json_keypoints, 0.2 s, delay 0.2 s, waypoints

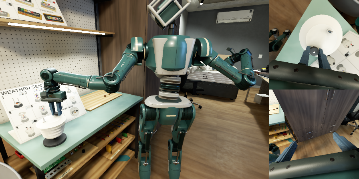R 265 -490 342, 70 48 -53, 66 -72 22, 110. L -191 648 155, 1 0 -100, 14 99 0, 25. Base. Camera -868 270 504, 95 -5 -31, -5 -100 1
{"right": {"points": [181.5, -547.5, 405.4, 222.2, -442.9, 327.8, 308.2, -536.3, 356.0]}, "left": {"points": [-191.7, 648.0, 274.8, -188.1, 670.1, 154.8, -194.2, 626.0, 154.8]}, "base": [0.0, 0.0, 0.000]}

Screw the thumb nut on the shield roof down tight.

{"right": {"points": [181.2, -547.3, 405.5, 222.0, -442.7, 327.9, 308.0, -536.0, 356.1]}, "left": {"points": [-192.3, 648.2, 274.7, -175.5, 658.8, 154.7, -208.7, 637.2, 154.7]}, "base": [-0.1, -0.1, 0.000]}
